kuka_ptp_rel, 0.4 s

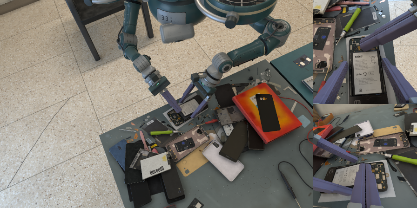R joints 45 4 -44 85 -131 54 6, 451 126 802, 43 77 -47, 74 -60 -31, 0. L joints 81 64 -88 113 -106 47 15, 424 158 786, 50 -41 -76, -63 -78 0, 72. Torso joints 377. Camera 890 311 1665, -43 -27 -86, -35 93 -12

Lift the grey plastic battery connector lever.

R: PTP_REL {A1 0.00, A2 -0.03, A3 -0.02, A4 -0.11, A5 0.02, A6 -0.08, A7 -0.09}
L: PTP_REL {A1 -10.17, A2 8.92, A3 0.08, A4 5.03, A5 -13.92, A6 -20.67, A7 5.29}
L: GRIP(74.1)
